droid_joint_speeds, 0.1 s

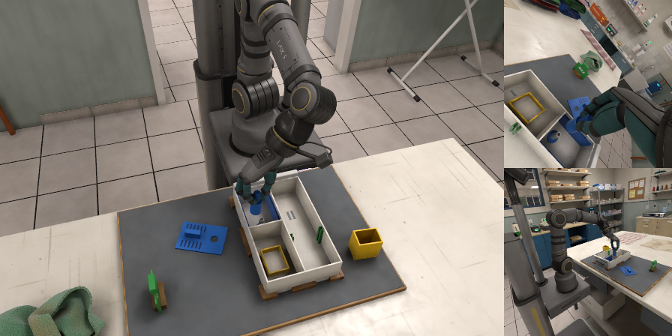R joints -14 -4 -14 111 -39 74 97, 404 -103 990, 0 1 -100, 8 -100 -1, 7, tips 13 29 105, 18 49 105, 3 49 105. Torso joints 452. Base. Camera 878 -263 1592, -66 21 -72, 29 96 1

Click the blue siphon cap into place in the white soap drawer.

[0.00, 0.07, 0.02, -0.02, -0.04, 0.03, 0.06, 1.00, 0.000, 0.000, 0.000, 0.000, 0.000, 0.000, 0.000, 0.000, 0.000, 0.000, 0.000, 0.000, 0.00]
